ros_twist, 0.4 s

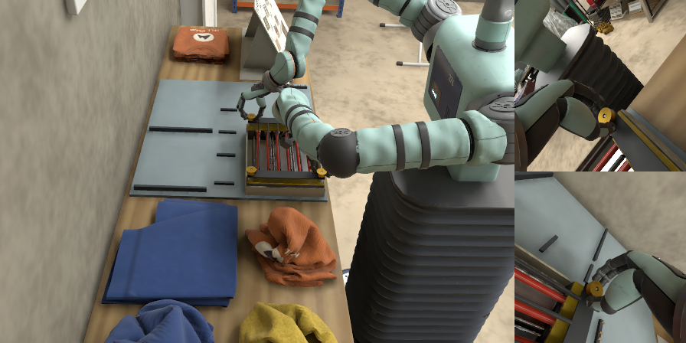R 526 -241 82, 1 0 -100, 98 -18 1, 22, tips 10 20 104, 19 56 105, 5 55 105. L 345 -2 82, -1 0 -100, 98 -18 -1, 22, tips 13 -23 104, 20 -58 105, 5 -56 105. Base. Camera 563 979 927, -4 -75 -66, -100 1 5

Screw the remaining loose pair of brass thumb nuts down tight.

right_twist: {linear: {x: 0.000, y: 0.000, z: -0.001}, angular: {x: -0.01, y: 0.02, z: 0.50}}
right_gripper: {position: 0.024}
right_thumb: {thumb_x: 0.000, thumb_y: 0.000, thumb_z: 0.000}
right_index: {index_x: 0.000, index_y: 0.001, index_z: 0.001}
right_middle: {middle_x: 0.000, middle_y: 0.003, middle_z: -0.001}
left_twist: {linear: {x: 0.001, y: 0.001, z: 0.000}, angular: {x: -0.01, y: 0.01, z: 0.50}}
left_gripper: {position: 0.024}
left_thumb: {thumb_x: 0.000, thumb_y: 0.000, thumb_z: 0.000}
left_index: {index_x: 0.000, index_y: 0.004, index_z: 0.000}
left_middle: {middle_x: 0.000, middle_y: 0.000, middle_z: 0.000}
cmd_vel: {linear: {x: 0.000, y: 0.000}, angular: {z: 0.000}}
